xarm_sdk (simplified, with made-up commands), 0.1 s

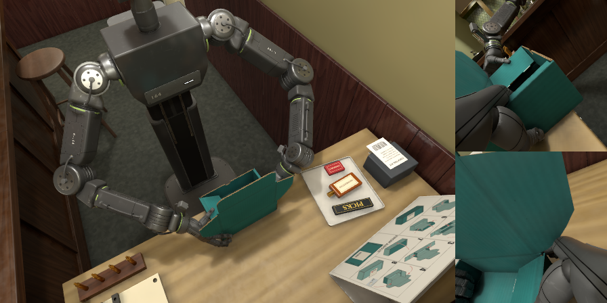R 508 -59 915, -17 88 -45, 94 0 -35, 81, tips 0 -11 101, 18 90 104, 3 101 103, -13 108 94, -29 98 78. L 469 129 867, 0 -15 -99, 0 99 -15, 3, tips 14 -29 103, 17 -44 105, 2 -45 104, -10 -46 101, -23 -46 92. Base. Camera 887 -135 1818, -55 20 -81, 47 88 -10
right.set_servo_cartesian([507.6, -59.1, 915.4, -142.2, -55.6, 57.6])
right.set_gripper_position(850)
right.move_thumb(-0.3, -10.7, 101.1)
right.move_index(18.5, 90.4, 103.8)
right.move_middle(2.9, 101.3, 102.8)
right.move_ring(-12.5, 108.4, 94.1)
right.move_little(-28.7, 98.2, 77.9)
left.set_servo_cartesian([469.4, 128.8, 866.9, -171.2, 0.1, 179.8])
left.set_gripper_position(28)
left.move_thumb(14.5, -29.0, 102.7)
left.move_index(17.4, -44.1, 104.5)
left.move_middle(2.4, -44.6, 103.9)
left.move_ring(-9.8, -45.6, 100.8)
left.move_little(-22.8, -45.9, 92.4)
base.move(0.0, 0.0, 0.0)

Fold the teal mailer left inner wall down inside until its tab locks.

right.set_servo_cartesian([505.9, -56.8, 911.0, -145.6, -55.8, 61.7])
right.set_gripper_position(832)
right.move_thumb(-20.7, -5.4, 95.1)
right.move_index(19.4, 90.9, 103.5)
right.move_middle(2.9, 101.1, 102.9)
right.move_ring(-12.7, 108.0, 93.4)
right.move_little(-29.3, 99.1, 77.4)
left.set_servo_cartesian([468.5, 127.2, 866.2, -173.7, 0.0, 180.3])
left.set_gripper_position(0)
left.move_thumb(15.5, -41.0, 98.7)
left.move_index(17.4, -38.1, 102.5)
left.move_middle(3.4, -41.6, 102.8)
left.move_ring(-9.8, -44.6, 100.8)
left.move_little(-22.8, -44.9, 92.4)
